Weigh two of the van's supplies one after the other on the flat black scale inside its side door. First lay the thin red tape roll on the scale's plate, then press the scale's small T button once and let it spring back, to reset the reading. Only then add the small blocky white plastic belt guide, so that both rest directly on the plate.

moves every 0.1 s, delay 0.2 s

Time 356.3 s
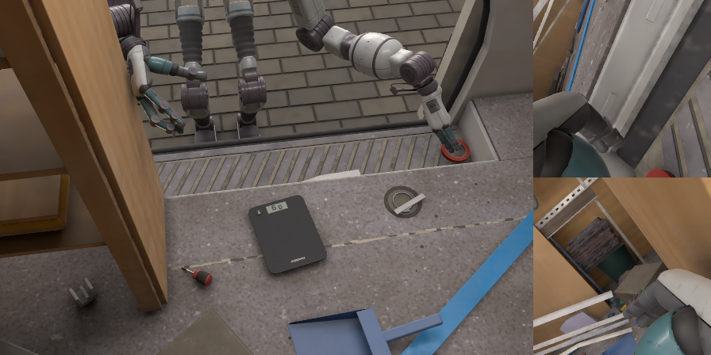C556 R457732456590537476471507405119t521486652i530630654m506630655e362809526 L651858532556583505484505599111t521509653i529380656m506375654e545839637

hold
hold
hold
hold
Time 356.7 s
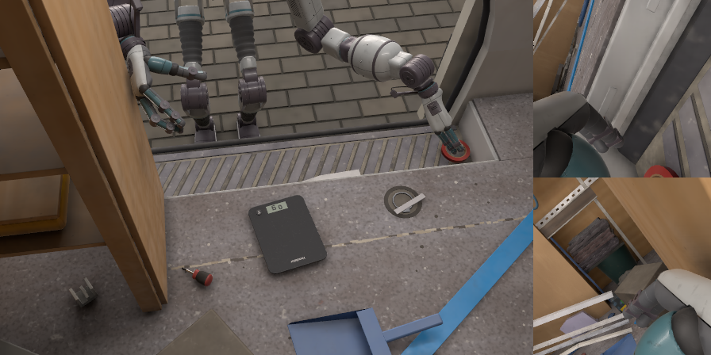C556 R457732456590537476471507405119t521486652i530630654m506630655e362809526 L652858532557582506483505598111t521509653i529380656m506375654e544840635

L501499499
hold
hold
L501502500
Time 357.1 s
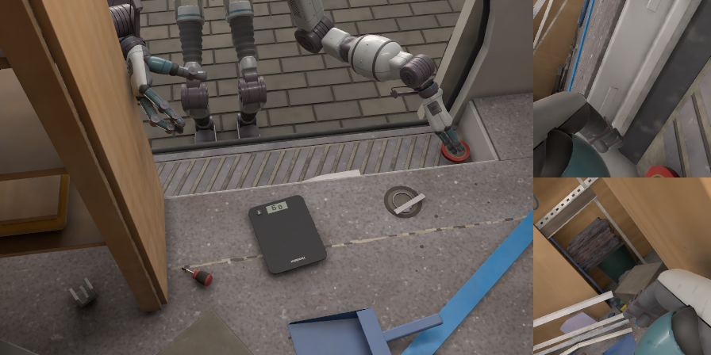C556 R457732456590537476471507405119t521486652i530630654m506630655e362809526 L652858532558582505483505598111t521509653i529380656m506375654e544840635

L509512501
L518523503
L522529504
L520528503e507498498
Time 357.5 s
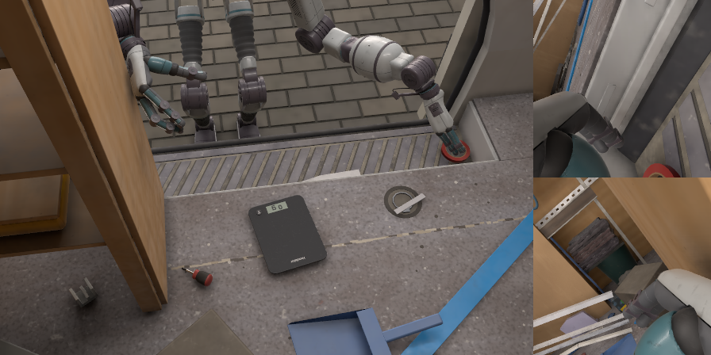C556 R457732456590537476471507405119t521486652i530630654m506630655e362809526 L654861532558582506483505598111t521509653i529380656m506375654e545840635

L515525502500500500500e504499497
L510522501e503499497
L507519501e502499499
L505516501e501500499
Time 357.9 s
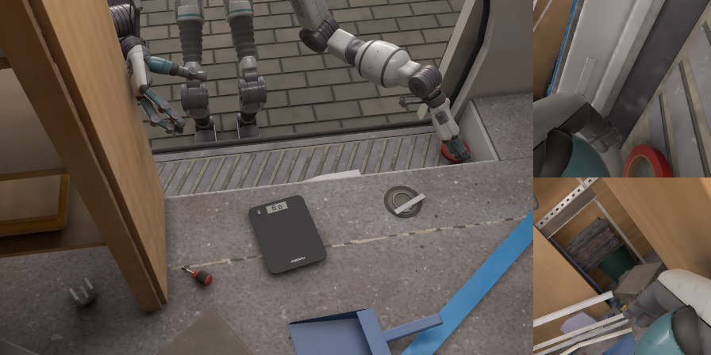C556 R457732456590537476471507405119t521486652i530630654m506630655e362808526 L662872533557582506483505598111t521509653i529380656m506375654e548839635

L502510500
Li500494498
L500501500i501493497
Li501492497
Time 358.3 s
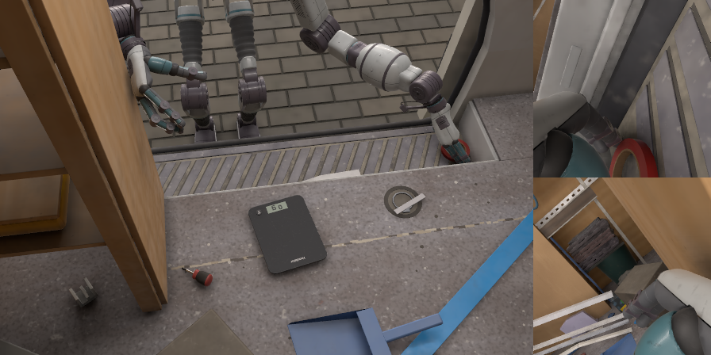C556 R457732456590537476471507405119t521486652i530630654m506630655e362809526 L664878533557582506483505598112t521510653i529380656m506375654e549839634

Lt501498500m500502500
L500500500t501495500i500498498m500505500
Lt501491500i500502499m500509500
Lt501489500i500505498m500510500
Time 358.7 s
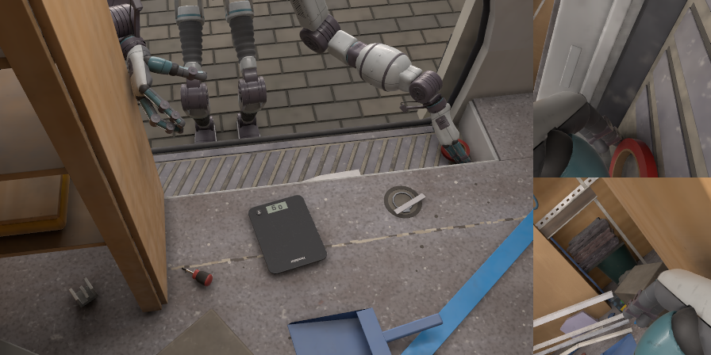C556 R457732456590537476471507405119t521486652i530630654m506630655e362809526 L664878533557582506483505598112t520509653i530378656m506376654e549839634

Lt501488500m500511500
Lt501493500i500506499m500505500
L500500500t502493500i500505500m500505500
Lt502495501i500503501m500501500
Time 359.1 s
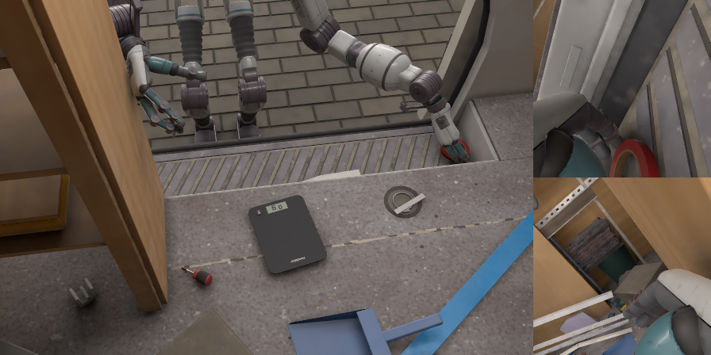C556 R457732456590537476471507405119t521486652i530630654m506630655e362809526 L664877533557582506483505598092t520498653i530384654m506388654e549839634

Lt502490501i500506501m500502500
Lt502485501i500510501m500503500
Lt502484501i500511501
Lt502484501i500512501m500503500
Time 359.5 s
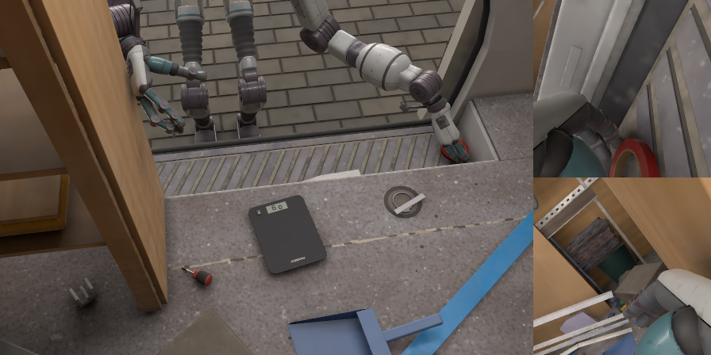C556 R457732456590537476471507405119t521486652i530630654m506630655e362809526 L663877533557582506483505598088t520496653i530385655m506391654e549839634

Lt502484500m500502500
Lt502485500i499513501
hold
L500500500
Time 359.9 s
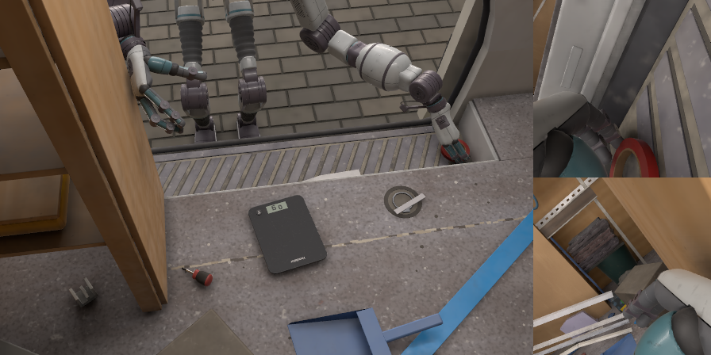C556 R457732456590537476471507405119t521486652i530630654m506630655e362809526 L663877533557582506483505598085t519494653i530384655m506394654e549839634

hold
hold
hold
hold
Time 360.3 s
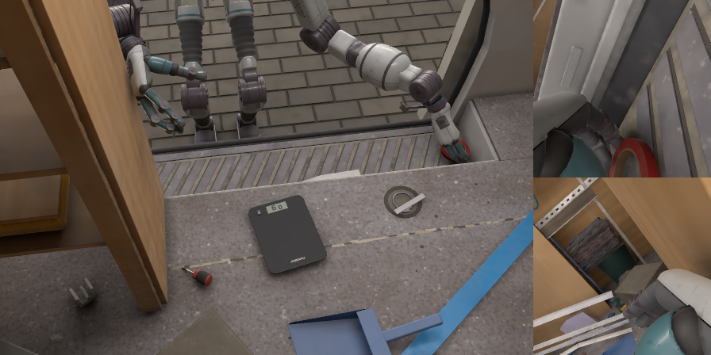C556 R457732456590537476471507405119t521486652i530630654m506630655e362809526 L663877533557582506483505598084t519494653i530384655m506394654e549839634

L500499500
L500496500
L499488500
L498478500
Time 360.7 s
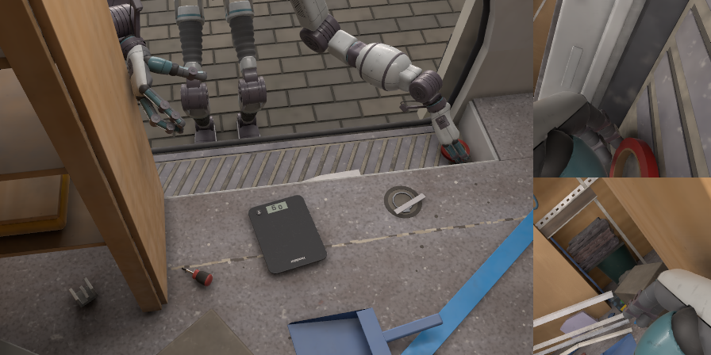C556 R457732456590537476471507405119t521486652i530630654m506630655e362809526 L663877533557582506483505598084t520494653i530384655m506394654e549839634

L495469500
L491463499e501499500
L489462498e500500498
L490466498e501500498
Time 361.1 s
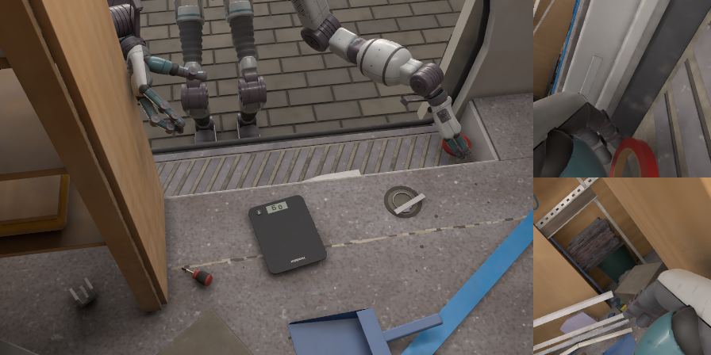C556 R457732456590537476471507405119t521486652i530630654m506630655e362809526 L662867533557582505483505598084t520494653i530384655m506395654e550838635

L494479499
hold
hold
hold
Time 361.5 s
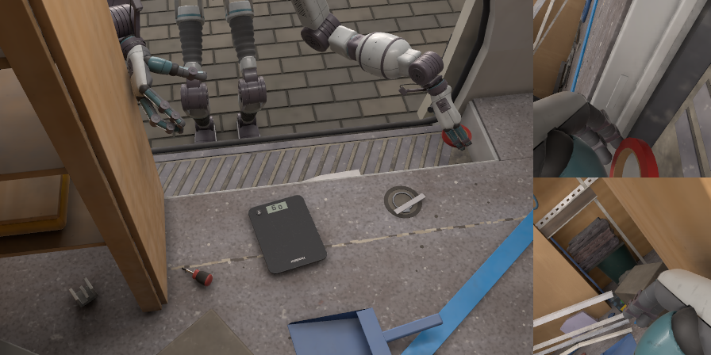C556 R457732456590537476471507405119t521486652i530630654m506630655e362809526 L658856533557582506483505598084t520494653i530384655m506395654e550838635

hold
L491485495500504500500
L482470489500508500500
L476459485500511500500e516493506
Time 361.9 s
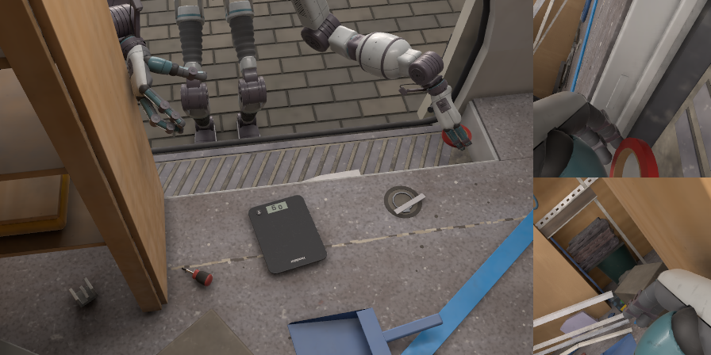C556 R457732456590537476471507405119t521486652i530630654m506630655e362808526 L658856533557582506483505598084t520494653i530384655m506395654e550838635

L473458483500512500500e518492504
L469458480500513501500e519492502
L466461478500514501500e519492499
L462467475500515501500e517493496
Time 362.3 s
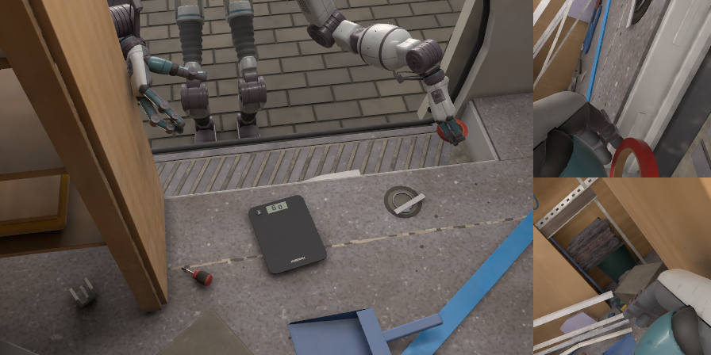C556 R457732456590537476471507405119t521486652i530630654m506630655e362809526 L648840526558581497499505600084t520494653i530384655m506395654e555836638

L459473474500515500500e515494494
L457479472500514500500e512496492
L455485471500514501500e509498490
L454491469500514501500e507499487
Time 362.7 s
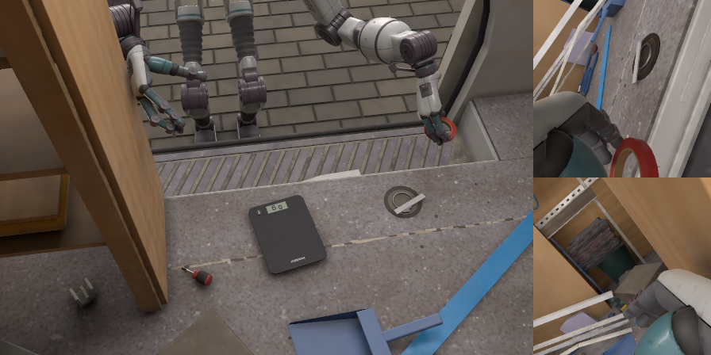C556 R457732456590537476471507405119t521486652i530630654m506630655e362808526 L633827515556581485519505598084t520494653i530384655m506395654e562833637

L454496469500514501500e504500486
L453499469500513501500e502501485
L453500469500513501500e501501484
L453501469499513501500e501502482
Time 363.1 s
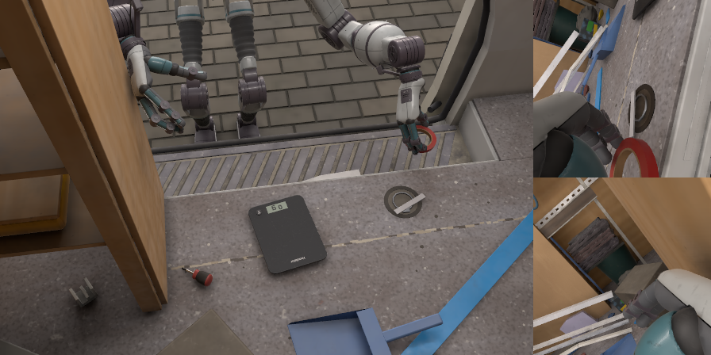C556 R457732456590537476471507405119t521486652i530630654m506630655e362808526 L614824502552582475537504593084t520494653i530384655m506395654e565832632

L454501469499513501500e501502481
L454501469500513501500e501502478
L454500469500513500500e501500476
L453500469500513500500e500501475
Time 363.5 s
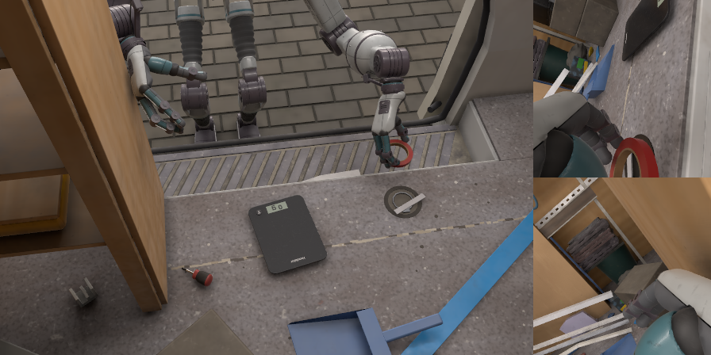C556 R457732456590537476471507405119t521486652i530630654m506630655e362809526 L595824489547582466553505585084t520494653i530384655m506395654e566833625

L453500469499513501500e499501473
L454500469499513501500e498501471
L454500469500513501500e497500470
L454500469500513501500e496499468
